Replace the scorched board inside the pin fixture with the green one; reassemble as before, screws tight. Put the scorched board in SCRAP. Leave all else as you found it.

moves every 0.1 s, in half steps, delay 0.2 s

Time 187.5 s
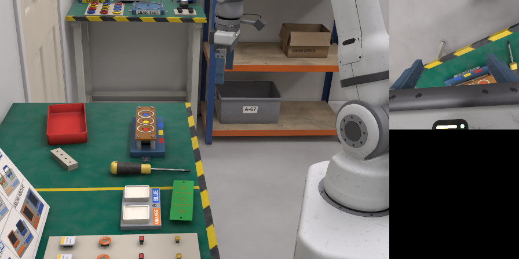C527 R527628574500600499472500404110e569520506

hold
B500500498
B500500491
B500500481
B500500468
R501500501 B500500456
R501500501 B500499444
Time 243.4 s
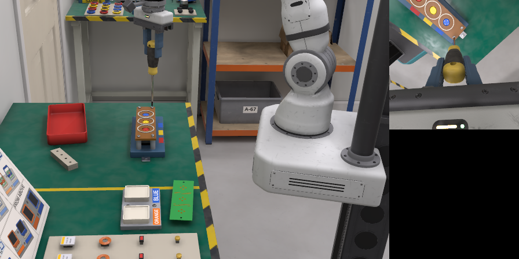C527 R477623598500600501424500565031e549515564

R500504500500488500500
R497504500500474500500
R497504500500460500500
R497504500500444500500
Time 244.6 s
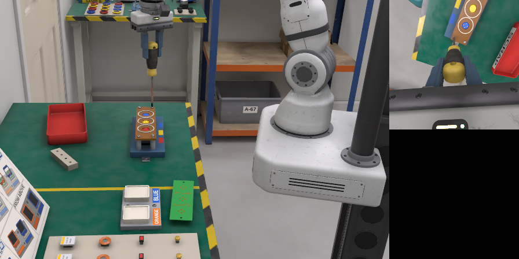C527 R476624599500600500420500440031e548515564

R498502497500384500500
R498502497500384500500
R500502497500384500500
R500502497500384500500
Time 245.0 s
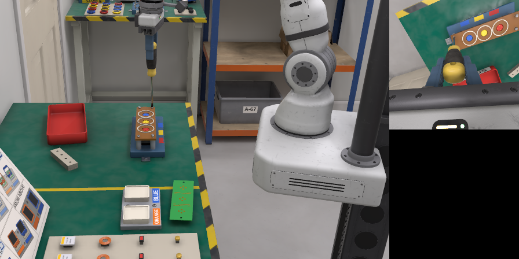C527 R476624598500600500492500400031e548515564

R500502497500384500500
R500502497500384500500
R502504499500384500500
R502504499500384500500
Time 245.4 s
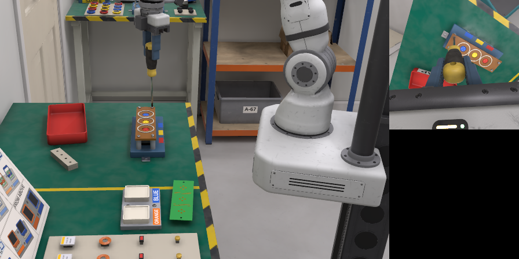C527 R476624598500600500570500428031e548515564

R502504499500384500500
R502504499500384500500
R503504500500384500500
R503504500500384500500
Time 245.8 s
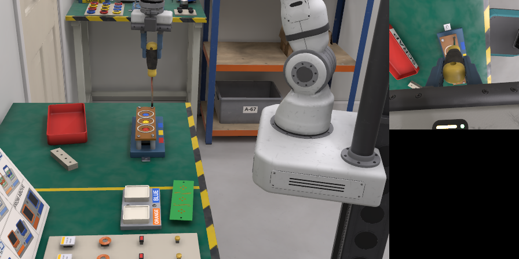C527 R476624597500600500600499505031e548515564

R503502500500392500500
R503496500500432500500
R500490500500482500500
R500488500498544501500
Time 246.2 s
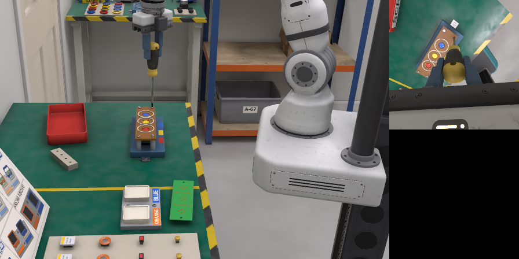C527 R477624598500600500567499574031e549515563

R499492498498590501500
R497496500500612500500
R497498500500616500500
R497500500500616500500
